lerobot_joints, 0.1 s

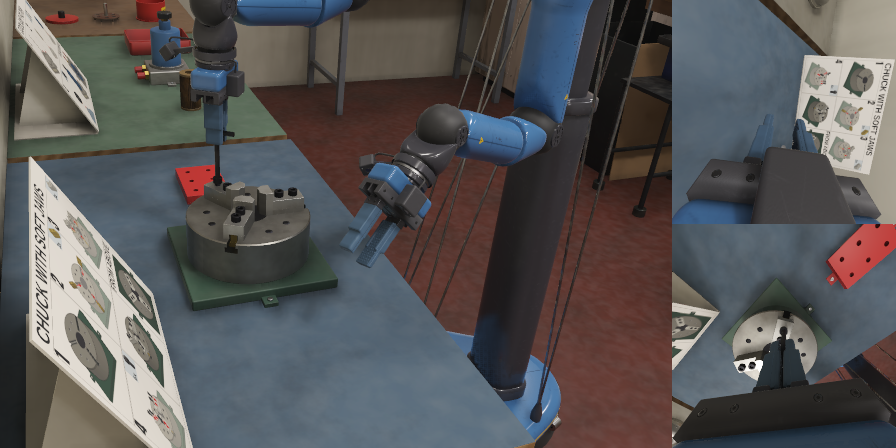R joints -31 58 39 0 -97 -119, 633 122 219, 0 0 -100, -49 -87 0, 7. L joints 30 -9 119 0 -60 69, 480 449 166, 66 39 -64, 70 -1 72, 30. Torso joints 783. Base. Camera 791 1251 685, -28 -83 -49, -96 29 6
{"right_j1.pos": -31.4, "right_j2.pos": 58.2, "right_j3.pos": 39.1, "right_j4.pos": 0.0, "right_j5.pos": -97.2, "right_j6.pos": -119.4, "right_grip.pos": 8, "left_j1.pos": 30.3, "left_j2.pos": -8.8, "left_j3.pos": 119.1, "left_j4.pos": 0.1, "left_j5.pos": -60.2, "left_j6.pos": 68.9, "left_grip.pos": 32, "t1.pos": 783.2, "forward.pos": 0.0, "left.pos": 0.0, "turn_left.pos": 0.0}

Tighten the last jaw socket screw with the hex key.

{"right_j1.pos": -31.5, "right_j2.pos": 57.5, "right_j3.pos": 40.9, "right_j4.pos": -0.2, "right_j5.pos": -98.2, "right_j6.pos": -92.8, "right_grip.pos": 0, "left_j1.pos": 30.3, "left_j2.pos": -8.8, "left_j3.pos": 119.3, "left_j4.pos": 0.1, "left_j5.pos": -60.2, "left_j6.pos": 68.9, "left_grip.pos": 32, "t1.pos": 783.1, "forward.pos": -0.1, "left.pos": 0.0, "turn_left.pos": 0.0}
